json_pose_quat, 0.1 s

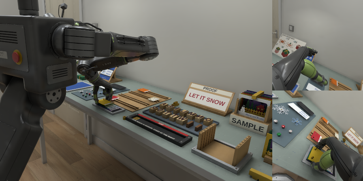R 353 -48 849, 1 0 -100, 97 -25 1, 52, tips 15 12 124, 24 79 125, 6 79 125, -10 42 57, -22 41 52. L 495 152 1175, 51 -69 -51, -86 -43 -26, 96, tips 15 12 123, 21 -106 124, 4 -106 125, -13 -107 122, -28 -104 102. Base. Camera -461 -714 1229, 83 48 -30, 51 -86 4
{"right": {"position": [0.353, -0.048, 0.849], "rotation": [0.005, 0.791, 0.612, 0.005], "gripper": 0.052, "thumb": [0.015, 0.012, 0.124], "index": [0.024, 0.079, 0.125], "middle": [0.006, 0.079, 0.125], "ring": [-0.010, 0.042, 0.057], "little": [-0.022, 0.041, 0.052]}, "left": {"position": [0.495, 0.152, 1.175], "rotation": [0.153, 0.704, -0.510, 0.470], "gripper": 0.096, "thumb": [0.015, 0.012, 0.123], "index": [0.021, -0.106, 0.124], "middle": [0.004, -0.106, 0.125], "ring": [-0.013, -0.107, 0.122], "little": [-0.028, -0.104, 0.102]}, "base": [0.000, 0.000, 0.000]}

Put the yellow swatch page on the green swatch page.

{"right": {"position": [0.353, -0.048, 0.847], "gripper": 0.037, "thumb": [0.016, 0.020, 0.124], "index": [0.024, 0.076, 0.125], "middle": [0.006, 0.075, 0.124], "ring": [-0.011, 0.042, 0.057], "little": [-0.021, 0.040, 0.053]}, "left": {"rotation": [0.153, 0.705, -0.510, 0.469]}}
